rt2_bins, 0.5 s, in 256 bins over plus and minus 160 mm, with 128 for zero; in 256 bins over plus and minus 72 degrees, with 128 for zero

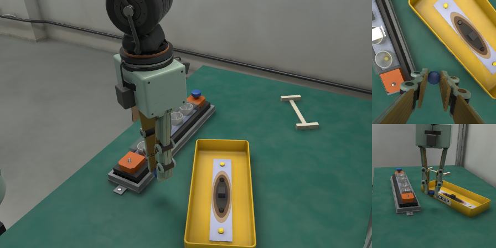R 202 -576 88, 0 0 -100, -45 -89 0, 25. Camera -242 -914 578, 70 42 -57, 49 -87 -4

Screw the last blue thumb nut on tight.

0 130 144 146 128 128 202 226
